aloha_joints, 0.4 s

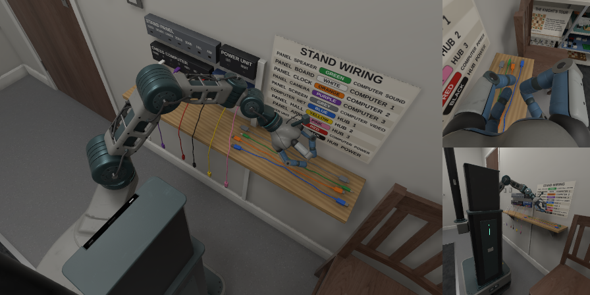R joints 62 58 35 86 37 15 158, -313 -543 923, -76 -17 -62, 27 79 -55, 21, tips 0 -14 157, 21 0 125, 0 26 157, -26 0 157. Torso joints 492. Base. Camera -399 66 1693, 35 -50 -80, -82 -58 0
[1.074, 1.017, 0.615, 1.501, 0.639, 0.261, 2.759, 0.13, 0.000, -0.014, 0.157, 0.021, 0.000, 0.125, 0.000, 0.026, 0.157, -0.026, 0.000, 0.157, 0.492, 0.000, 0.000, 0.000]

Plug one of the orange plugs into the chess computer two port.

[1.250, 0.806, 0.941, 1.188, 0.789, 0.311, 2.852, 0.13, 0.000, -0.014, 0.157, 0.021, 0.000, 0.125, 0.000, 0.026, 0.157, -0.026, 0.000, 0.157, 0.492, 0.000, 0.000, 0.000]
